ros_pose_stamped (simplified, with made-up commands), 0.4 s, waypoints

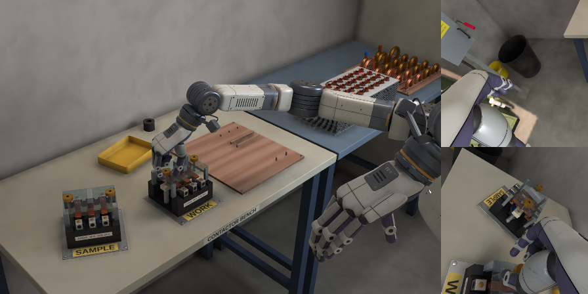R 754 -276 118, 0 0 -100, 96 28 0, 12, tips 15 28 124, 15 66 126, 6 43 75, -10 40 66, -21 39 60. L 526 337 390, 0 0 -100, -100 0 0, 96, tips 15 12 123, 21 -106 124, 4 -106 125, -13 -107 122, -28 -104 102. Base. Camera 836 895 904, -16 -84 -51, -99 17 3
right_pose: {position: {x: 0.7537, y: -0.2762, z: 0.1179}, orientation: {x: 0.601, y: 0.800, z: -0.002, w: 0.001}}
right_gripper: {position: 0.0116}
right_thumb: {thumb_x: 0.0153, thumb_y: 0.0280, thumb_z: 0.1242}
right_index: {index_x: 0.0153, index_y: 0.0657, index_z: 0.1256}
right_middle: {middle_x: 0.0064, middle_y: 0.0434, middle_z: 0.0748}
right_ring: {ring_x: -0.0097, ring_y: 0.0400, ring_z: 0.0660}
right_little: {little_x: -0.0214, little_y: 0.0394, little_z: 0.0598}
left_pose: {position: {x: 0.5264, y: 0.3372, z: 0.3901}, orientation: {x: 0.707, y: -0.707, z: 0.000, w: 0.001}}
left_gripper: {position: 0.0960}
left_thumb: {thumb_x: 0.0151, thumb_y: 0.0120, thumb_z: 0.1231}
left_index: {index_x: 0.0211, index_y: -0.1057, index_z: 0.1242}
left_middle: {middle_x: 0.0040, middle_y: -0.1062, middle_z: 0.1253}
left_ring: {ring_x: -0.0125, ring_y: -0.1069, ring_z: 0.1215}
left_little: {little_x: -0.0281, little_y: -0.1044, little_z: 0.1022}
base: {forward: 0.0000, left: 0.0000, turn_left: 0.000}

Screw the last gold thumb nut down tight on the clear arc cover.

right_pose: {position: {x: 0.7538, y: -0.2765, z: 0.1172}, orientation: {x: 0.606, y: 0.796, z: -0.002, w: -0.003}}
right_gripper: {position: 0.0960}
right_thumb: {thumb_x: 0.0148, thumb_y: -0.0113, thumb_z: 0.1229}
right_index: {index_x: 0.0221, index_y: 0.1036, index_z: 0.1250}
right_middle: {middle_x: 0.0061, middle_y: 0.1037, middle_z: 0.1250}
right_ring: {ring_x: -0.0098, ring_y: 0.0400, ring_z: 0.0659}
right_little: {little_x: -0.0217, little_y: 0.0404, little_z: 0.0590}
left_pose: {position: {x: 0.5266, y: 0.3368, z: 0.3900}, orientation: {x: 0.707, y: -0.707, z: 0.000, w: 0.001}}
base: {forward: 0.0001, left: -0.0001, turn_left: 0.000}
